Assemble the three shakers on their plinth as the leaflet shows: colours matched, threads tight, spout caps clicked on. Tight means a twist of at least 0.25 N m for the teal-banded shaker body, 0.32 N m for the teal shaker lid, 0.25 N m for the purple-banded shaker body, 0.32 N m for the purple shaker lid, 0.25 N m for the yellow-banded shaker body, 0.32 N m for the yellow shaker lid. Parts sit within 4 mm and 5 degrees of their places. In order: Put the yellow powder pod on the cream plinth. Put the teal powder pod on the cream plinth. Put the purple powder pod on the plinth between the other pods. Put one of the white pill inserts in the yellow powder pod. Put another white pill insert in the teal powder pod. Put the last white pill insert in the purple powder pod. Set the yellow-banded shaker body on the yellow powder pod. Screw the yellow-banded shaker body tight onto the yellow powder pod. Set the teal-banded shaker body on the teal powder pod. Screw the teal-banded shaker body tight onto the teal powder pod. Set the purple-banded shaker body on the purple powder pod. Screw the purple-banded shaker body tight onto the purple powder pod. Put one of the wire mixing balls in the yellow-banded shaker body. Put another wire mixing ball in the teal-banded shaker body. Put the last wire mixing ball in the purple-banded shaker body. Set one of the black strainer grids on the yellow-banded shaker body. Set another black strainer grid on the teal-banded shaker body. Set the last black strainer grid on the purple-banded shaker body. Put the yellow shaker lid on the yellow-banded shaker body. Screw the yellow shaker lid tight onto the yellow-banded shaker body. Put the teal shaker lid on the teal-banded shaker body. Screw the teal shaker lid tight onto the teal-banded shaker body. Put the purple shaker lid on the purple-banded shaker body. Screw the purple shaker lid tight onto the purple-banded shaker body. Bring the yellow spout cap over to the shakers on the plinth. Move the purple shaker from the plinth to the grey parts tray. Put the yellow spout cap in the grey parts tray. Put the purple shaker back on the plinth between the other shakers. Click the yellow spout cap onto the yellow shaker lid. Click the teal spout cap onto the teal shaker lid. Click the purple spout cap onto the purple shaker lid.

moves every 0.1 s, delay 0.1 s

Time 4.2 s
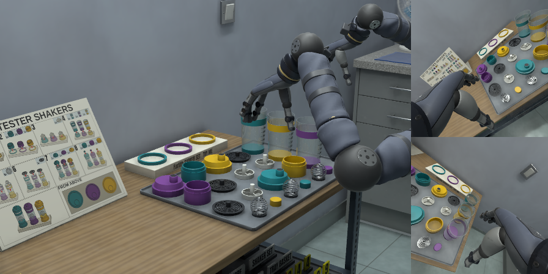C518 R594613731500600500426500568096t515488623i521606624m504606625r487607622l472604602e680594748 L539616632500600500574500432096t515512623i521394624m504394625r487393622l472396602e575618556

hold
R500498500 L500498500
R500493500e500494500 L500493500e500494500
R500487500e500487500 L500487500e500486499
R501482500e500482500 L501482500e500482500
R501477500e500479500 L501477500e499481503
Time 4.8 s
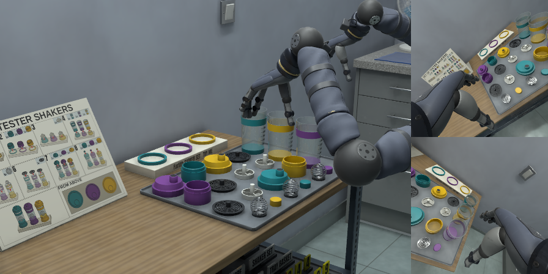C518 R594607731500600500426500568096t515488623i521606624m504606625r487607622l472604602e680589748 L539611632500600500574500432096t515512623i521394624m504394625r487393622l472396602e575613556

R500473500e500476499 L500474500e498478504
R500478500e500478500 L500478500e499479501
R500480500e500480500 L500479500e500480500
R500480500e500480500 L500479500e500479500
R501480500e500480500 L501481500e500480499
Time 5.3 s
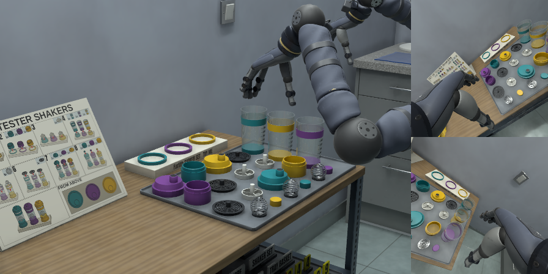C518 R594595731500600500426500568096t515488623i521606624m504606625r487607622l472604602e680577748 L539598632500600500574500432096t515512623i521394624m504394625r487393622l472396602e574601557

R501482500e500482500 L501482500e501481499
R500481500e500481500 L500481500e500481500
R500481500e500480500 L500480500e500481501
R500481500e500480500 L500480500e500480500
R500481500e500481500 L500481500e500480500
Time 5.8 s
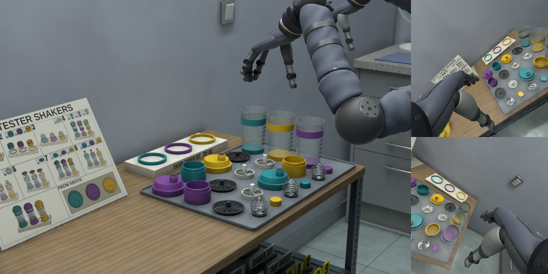C518 R594584731500600500426500568096t515488623i521606624m504606625r487607622l472604602e680566748 L539588632500600500574500432096t515512623i521394624m504394625r487393622l472396602e574591557

R501480500e500481500 L500481500e500481500
R501480500e500481500 L501480500e500481500
R500482500e500482500 L501481500e500481500
R500483500e500483500 L500483500e501482499
R500487500e500484501 L500487500e502482497
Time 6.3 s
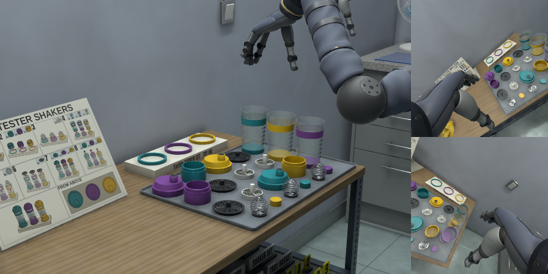C518 R594573731500600500426500568096t515488623i521606624m504606625r487607622l472604602e680556748 L539577632500600500574500432096t515512623i521394624m504394625r487393622l472396602e574581557

R500492500e501490502 L500492500e502487496
hold
L500500500
hold
R500499500
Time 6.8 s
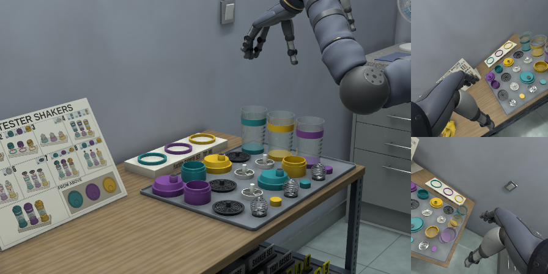C518 R594572731500600500426500568096t515488623i521606624m504606625r487607622l472604602e680554748 L539576632500600500574500432096t515512623i521394624m504394625r487393622l472396602e575577556

hold
hold
Li501500500r500508501l500501501
Li502500500m501500500r500538496l502520507
Li502500500m502500500r502563471l505552498
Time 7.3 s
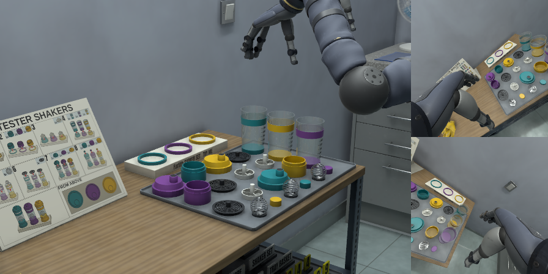C518 R594572731500600500426500568096t515488623i521606624m504606625r487607622l472604602e680553748 L539576632500600500574500432096t515512623i522395624m505394625r487419621l473408608e575577556

Lr502553450l507562471
Lr502526452l505541452
Lr501504473l502513464
Ll500500485
Ll501500498
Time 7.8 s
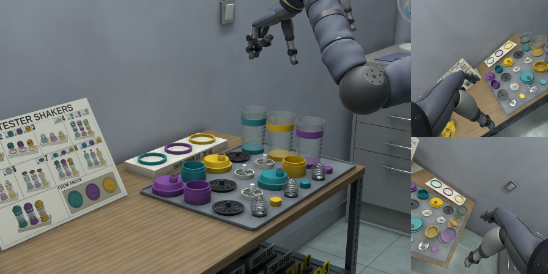C518 R594572731500600500426500568096t515488623i521606624m504606625r487607622l472604602e680553748 L539576632500600500574500432096t515512623i523394624m506394625r490460567l478461564e575577556

L502503504500501500500r500500499l501500498
L504510510500502500500r500500499
L507521520500503500500t500495501i501505501m500505500l500499497
L510531530500505500500
L512537537500507500500t500496501i500504501m500505500
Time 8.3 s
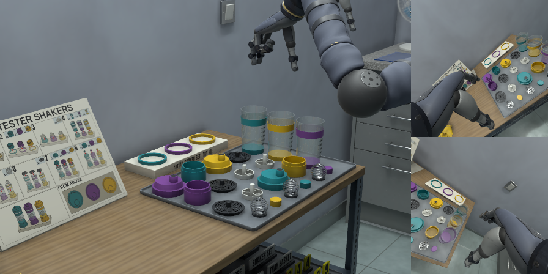C518 R594572731500600500426500568096t515488623i521606624m504606625r487607622l472604602e680553748 L542584640500600500570500429095t515508624i524399625m506398625r490460566l479461560e574581558

L513540539500507500500
L513541539500507500500
L513540539500507500500
L513540539501507500500
L513540539501507500500
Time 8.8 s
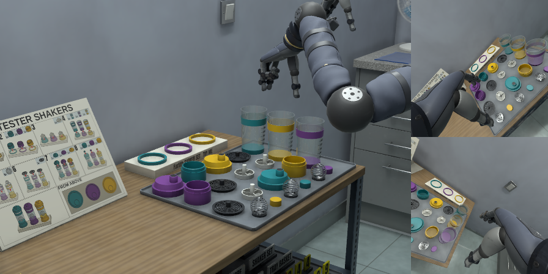C518 R594572731500600500426500568096t515488623i521606624m504606625r487607622l472604602e680553748 L548606662500600500560500420092t515507624i523400626m506400625r490460566l479461560e572593570

L513540539500507500500
L513540539500507501500
L514540539501507501500
L514540539501507500500
L513540538500507500500
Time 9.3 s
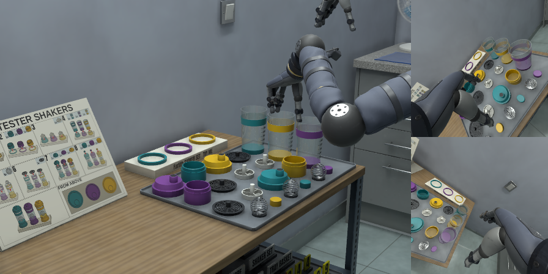C518 R594572731500600500426500568096t515488623i521606624m504606625r487607622l472604602e680553748 L556628683500600500548500413092t515507624i523400626m506400625r490460566l479461560e573606586

L513540538500507500500
L513540539501507501500
L513540539501507501500
L512540538500507500500e510513531
L512539538500507500500e510511532
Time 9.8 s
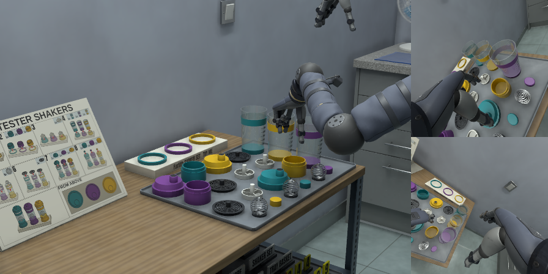C518 R594572731500600500426500568096t515488623i521606624m504606625r487607622l472604602e680553748 L563651705501600499536499407092t515507624i523400626m506400625r490460566l479461560e578615603

L510533532501506501500
L507523522501504501500
L503512512
L501504505
hold
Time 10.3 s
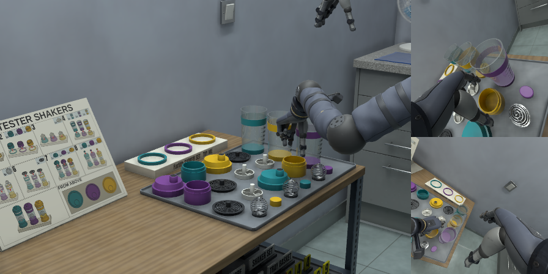C518 R594572731500600500426500568096t515488623i521606624m504606625r487607622l472604602e680554748 L566662715500600500530500405092t515507624i523400626m506400625r490460566l479461560e582618613

hold
hold
L500509499
L500518499500500499500
L500523499
L500523499
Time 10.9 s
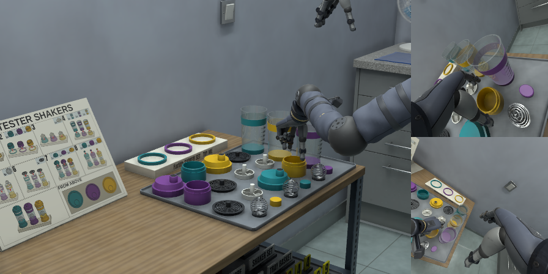C518 R594572731500600500426500568096t515488623i521606624m504606625r487607622l472604602e680554748 L566668715501600500530500405092t515507624i523400626m506400625r490460566l479461560e583621613

L500519500
L500512500t500496500i500503500m500504500
L500508500t500488500i500511500m500512500
L500506500t500488500i500511500m500512500
Lt500489500i500510500m500512500
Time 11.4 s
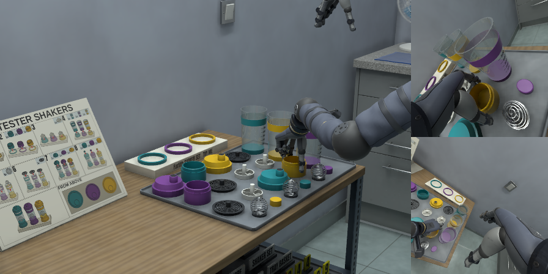C518 R594572731500600500426500568096t515488623i521606624m504606625r487607622l472604602e680554748 L566675715501600500530500405072t515497625i523409626m506410625r490460566l479461560e585623613

Lt500499500i500503500m500505500
Lt500494500i500501500m500502500l500500499
Lt500482500i500505500m500506499r500500497l500500497
Lt501470497i499511500m500512498
Lt502469497i499513500m500514498r500500497l501500497
L500499500t502470496i499515499m500516497r500500497l501499497
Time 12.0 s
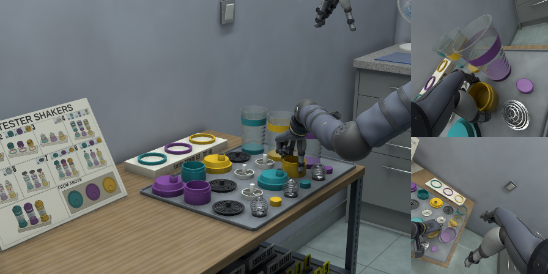C518 R594572731500600500426500568096t515488623i521606624m504606625r487607622l472604602e680554748 L566675715501600500530500405067t515494625i524411626m506411625r490460564l478461557e585623613

L500493500
L500484499501500501500r500500497l500499498
L496471495501497501500m500516498r500500497l500500498
L489462488500493500500
L478462475500487500500r500499497l500499498
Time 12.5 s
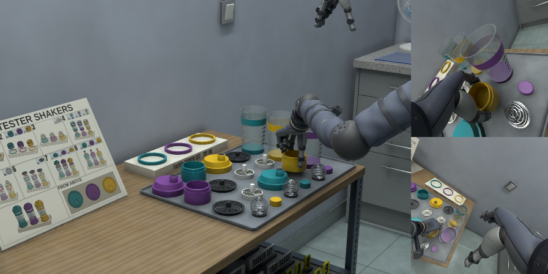C518 R594572731500600500426500568096t515488623i521606624m504606625r487607622l472604602e680554748 L565666714500600501533501406067t515494625i524412625m506412625r490460559l479460554e582620610

L469469463500480500500
L462482456500475499500e491492468
L459494453499473499500r500499499l500499499
L458499452499473500500
L458499453500473500500
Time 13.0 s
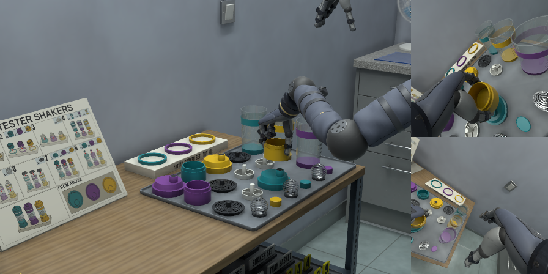C518 R594572731500600500426500568096t515488623i521606624m504606625r487607622l472604602e680554748 L543655689500600501572501431067t515494625i524412625m506412625r490458557l478458551e579617594

L459499453500473500500r499499499
L459499453499473500500
L458498452499473500500e498492483
L458499452500473500500e497492485
L458499453500473500500e498494490
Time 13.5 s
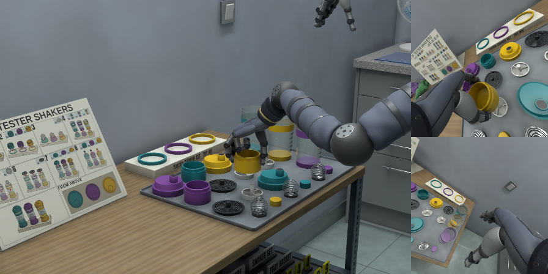C518 R594572731500600500426500568096t515488623i521606624m504606625r487607622l472604602e680554748 L523654666500600501596500471067t515494625i524412625m506412625r490458556l478458551e578614583

L458499453499473500500e497493494
L459498453499473500500
L459498453500473501500
L459499453500474500500
L461498456499475500500
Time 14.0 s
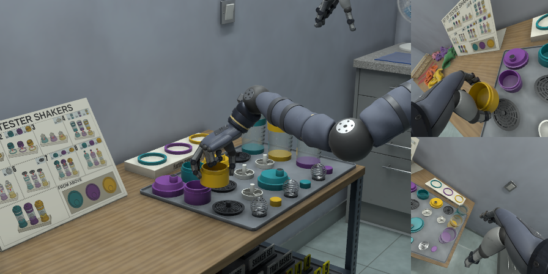C518 R594572731500600500426500568096t515488623i521606624m504606625r487607622l472604602e680554748 L500654640500600501598500522067t515494625i524412625m506412625r490458556l478458551e576610582

L471499467499481500500
L482499480499488501500
L492499491500494501500
hold
hold
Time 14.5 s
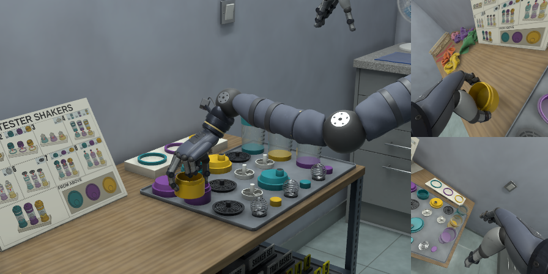C518 R594572731500600500426500568096t515488623i521606624m504606625r487607622l472604602e680554748 L489654627500600501589500546067t515494625i524412625m506412625r490458556l478458551e574608586

hold
B501500500
B508500500
B521500500
B535500500
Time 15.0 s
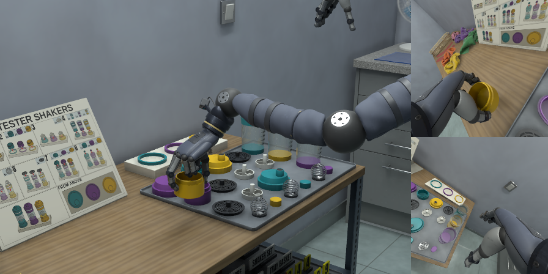C518 R593572732500600500426500568096t515488623i521606624m504606625r487607622l472604602e677554751 L487653628499600501589500546067t515494625i524412625m506412625r490458556l478458551e571608589

B546500501
B553500501
B556500501
B554500501
B548500501
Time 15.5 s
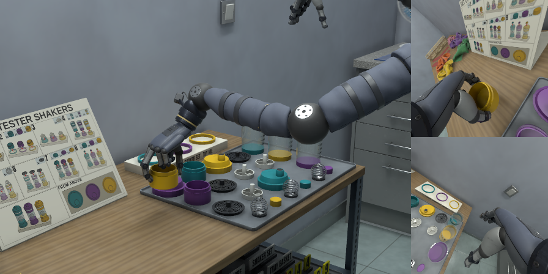C518 R572573751500600500426500568096t515488623i521606624m504606625r487607622l472604602e656554770 L467654646500600501589500546067t515494625i524412625m506412625r490458556l478458551e551608607

B538500500
B525500500
L502498498
B502500493
B499500481
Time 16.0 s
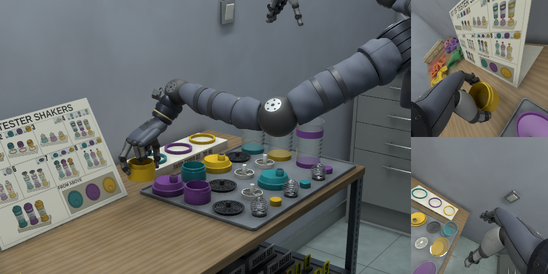C518 R562573761501600500427501568096t515488623i521606624m504606625r487607622l472604602e648554778 L456654657500600500589500546067t515494625i524412625m506412625r490458556l478458551e542608616

R504498499 L502497500 B499500467
L500500504 B500500455
R500503506 B500500444
L500500503 B500500435
L502498501 B500500429
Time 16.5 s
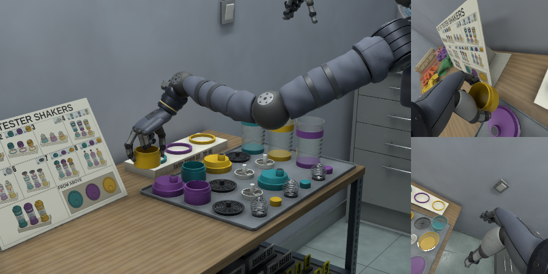C518 R580573776500600500438500578096t515488623i521606624m504606625r487607622l472604602e671554779 L459654689500600501595500531067t515494625i524412625m506412625r490458556l478458551e537608639

R503497498 B500500426
B500500426
B500500427
B500500431
B500500437
